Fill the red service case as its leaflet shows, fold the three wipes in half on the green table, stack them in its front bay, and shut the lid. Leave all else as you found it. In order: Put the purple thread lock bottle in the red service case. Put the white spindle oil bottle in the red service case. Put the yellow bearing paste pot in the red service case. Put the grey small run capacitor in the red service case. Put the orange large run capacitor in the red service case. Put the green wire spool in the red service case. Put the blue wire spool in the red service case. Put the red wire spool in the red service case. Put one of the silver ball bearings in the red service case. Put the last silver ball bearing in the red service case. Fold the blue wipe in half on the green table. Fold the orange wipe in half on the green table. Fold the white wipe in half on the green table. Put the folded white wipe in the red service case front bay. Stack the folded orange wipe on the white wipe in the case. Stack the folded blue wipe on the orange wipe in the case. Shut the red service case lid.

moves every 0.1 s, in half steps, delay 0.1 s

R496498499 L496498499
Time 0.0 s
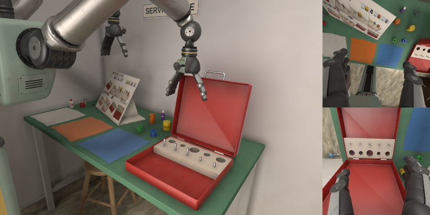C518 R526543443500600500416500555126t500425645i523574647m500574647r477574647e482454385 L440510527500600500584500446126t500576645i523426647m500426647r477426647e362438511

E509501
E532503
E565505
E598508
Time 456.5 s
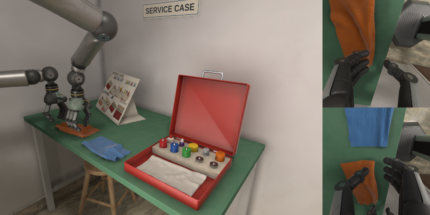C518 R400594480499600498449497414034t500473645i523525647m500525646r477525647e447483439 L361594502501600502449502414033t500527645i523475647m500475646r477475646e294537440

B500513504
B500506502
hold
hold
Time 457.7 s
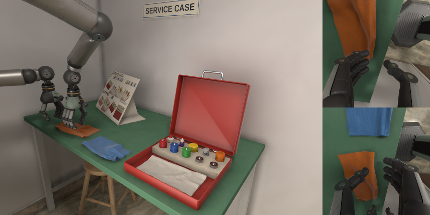C518 R396594482499600498450497413034t500473645i523525647m500525646r477525647e443483442 L357594504501600502450502413033t500527645i523475647m500475646r477475646e290537441

R500504500 L500504500
R500512500500502500500 L502512503500502500500
R500524500 L506522506
R502532499498504501500 L509532506500504500500
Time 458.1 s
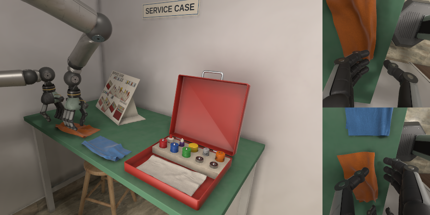C518 R397596482498600498449497414034t500473645i523525647m500525646r477525647e443484442 L358596505501600502449502414033t500527645i523475647m500475646r477475646e291537442

R500534500498504501500 L508534505
R500532500500504500500 L506532506500504500500
R499528498 L505528504
R500522500 L503524501
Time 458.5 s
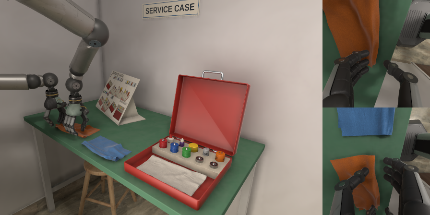C518 R397605483498600497447496415034t500473645i523525647m500525646r477525647e439489441 L360605507501600501447501415033t500527645i523475647m500475646r477475646e292537446

R500518500 L500520500
R501516497 L499516498
R501512497 L501512497
R499508498 L499508498
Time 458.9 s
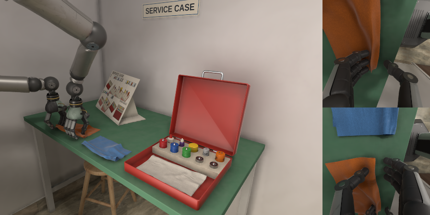C518 R397608483498600497447496415034t500473645i523525647m500525646r477525647e438491441 L360609507501600501447501415033t500527645i523475647m500475646r477475646e292537446

R499504498 L500504500
R499502498 L499502498
hold
hold
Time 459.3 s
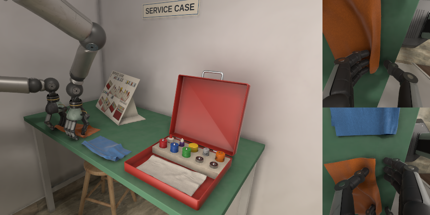C518 R397609483498600497447497415034t500474644i523525647m500525646r477525647e437491441 L360610507501600501447502415033t500527645i523475647m500475646r477476646e292537447

Lr500499501
Rt500499501
Rt500500501i500498500m500499500r500499500 Lt500499500i500502499m500501500r500501500
R501502497t500501500 L500500500t500498500
R500502500t500505499i500497499m500498500r500497499 L502502503t500494498i500503499m500503499r500503499
R501502502t500502500i500497500r500497500 Lt500498500i500502500m500502500r500503500
R501502502i500499500m500500501r500499500 L501500502t500499500i500500501m500501500r500500501
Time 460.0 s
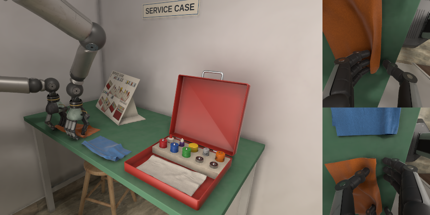C518 R397609483498600497447497415031t500476644i523523646m500524646r477523646e437491441 L360610507501600502447502415028t500524644i523477646m500477646r477478646e292537447

R501502502t500503500i500497500m500498500r500498500 L501500502t500496499i500501500m500502500r500501500
R501502502t500501501i500498500r500498500 L502500503t500499501i500502501m500501501r500501501
R501502502t500503501i500496500m500495500r500495500 L502500503t500497501i500504500m500504501r500503501
R501502502i500496500m500495500 L502500503t500497501i500504500r500503501
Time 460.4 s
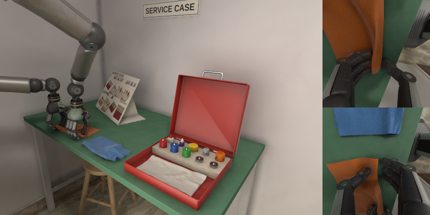C518 R398609484498600497447497415024t500480644i523520646m500522646r477520646e436491442 L361610508501600502447502415024t500522645i523480647m500480647r477481646e293537448

R501502502t500503501i500496500m500495500r500496500 L502500503t500496500i500504500m500504500r500503501
R501502502t500500501i500499500m500499500r500499500 L502500503t500497499i500502500m500502499r500501500
R501502502t500503499i500498499m500498499r500498499 Lt500493498i500504499m500504499r500502500
Rt500500501i500498500m500497500r500498500 L501500502t500489496i500506498m500506498r500504499
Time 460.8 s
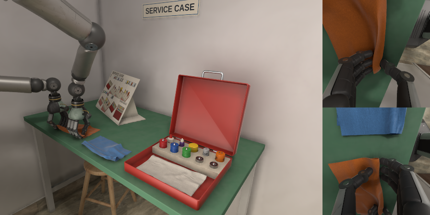C518 R398609485498600497447497415017t500483644i523517646m500518646r477517646e436491442 L361610509501600502447502415017t500519644i523483646m500484646r477485646e294537448

R500502500i500499500m500499500r500499500 L501500502t500491497m500505499
Rt500503499i500498499m500498499r500498499 Lt500493498i500504499m500504499r500503499
Rt500507498i500495499m500495499r500495499 Li500503500m500503500r500503500
Rt500507498r500495499
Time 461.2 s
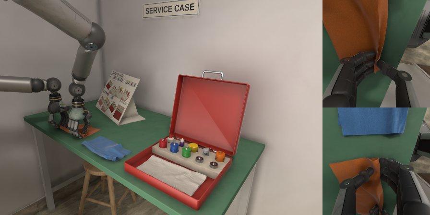C518 R399609486498600497447497415010t500487643i523514645m500515646r477514645e436491442 L362610509501600501447502415002t500509641i523489645m500489645r477489645e294537449

Rt500506498 Lt500499500
Rt500505498i500497499m500497499r500497499 Lt500501501
Rt500502500i500499500m500497499r500499500 Lt500502502i500499501m500500501r500500501
Rt500500501m500498500r500500501 Lt500503502
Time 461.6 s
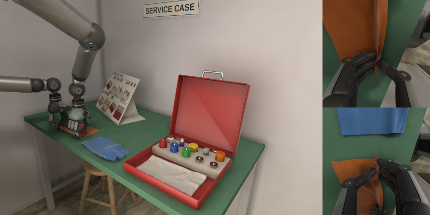C518 R398610485498600497447496415005t500491642i523510645m500514646r477511645e436491442 L362610509501600501447502415002t500509642i523490645m500489645r477490645e294537449

Rt500498502i500501501r500501501
Rt500497502m500499500r500501501
Ri500501501
Lt500501501
Lt500502501
Rt500497502
R502500499t500500501i500498499m500497499r500499499 Lt500498499i500502500m500501500r500501500
R503500501t500503499i500497499m500495499r500497499 L501500502t500494498i500503499m500503499r500503499
R504500502t500504499i500496499r500497499 L502500503t500493497i500504499
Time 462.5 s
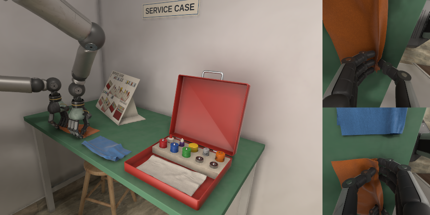C518 R398609485498600497447496415006t500491643i523511646m500514647r477511646e436491442 L362610509501600502447502415004t500512644i523489646m500490646r477490646e294537449

R502498503m500494498 Lm500503499r500503499
R502498503t500503499r500498500 L501498502t500496498m500503499
Rt500503499i500498500r500498500
Rm500496499r500498500
